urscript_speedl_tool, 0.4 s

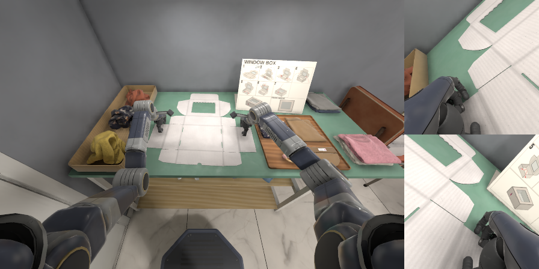R 230 585 541, -1 100 -9, 6 9 99, 28, tips 16 17 106, 16 78 108, 6 44 75, -10 40 66, -22 39 60. L -228 585 566, -1 100 -9, -6 -9 -99, 28, tips 16 -17 107, 16 -78 108, 6 -44 74, -10 -40 66, -21 -39 59. Base. Head 0 49. Camera 585, 0 75 66, 100 0 0

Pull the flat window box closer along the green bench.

speedl(in_tool([-0.010, -0.127, 0.012, 0.01, 0.00, -0.02]), a=5) # right
rq_move(180) # right
set_thumb([0.000, 0.000, 0.000]) # right
set_index([0.001, -0.003, -0.003]) # right
set_middle([0.000, 0.000, 0.000]) # right
set_ring([0.000, 0.000, 0.000]) # right
set_little([0.000, 0.000, 0.000]) # right
speedl(in_tool([0.008, 0.134, 0.012, 0.01, 0.00, -0.02]), a=5) # left
rq_move(181) # left
set_thumb([0.000, 0.000, 0.000]) # left
set_index([0.000, 0.001, -0.003]) # left
set_middle([0.000, 0.000, 0.000]) # left
set_ring([0.000, 0.000, 0.000]) # left
set_little([0.000, 0.000, 0.000]) # left
set_base([0.000, 0.000, 0.000])
set_head([0.00, 0.00])
